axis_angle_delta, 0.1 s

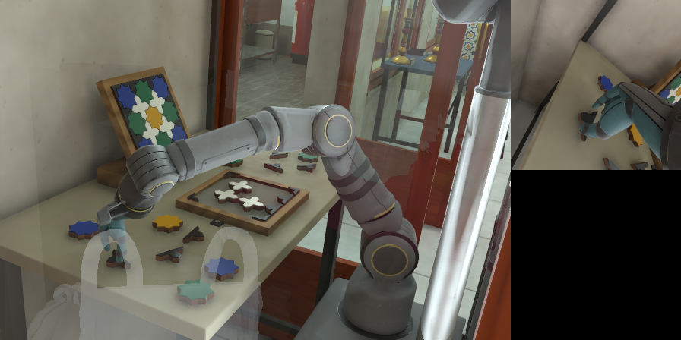R 479 286 29, 0 1 -100, 92 -39 0, 21, tips 13 16 104, 13 62 106, 5 37 62. Base. Camera -79 933 533, 39 -84 -37, -89 -45 8

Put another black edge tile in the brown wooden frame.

position: -0.1 0.1 -1.1; rotation: -0.95 0.30 0.00 0.5; gripper: 1.3; thumb: 0.0 0.5 0.0; index: 0.0 -0.6 0.0; middle: 0.0 0.0 0.0
base: 0.0 0.0 0.0
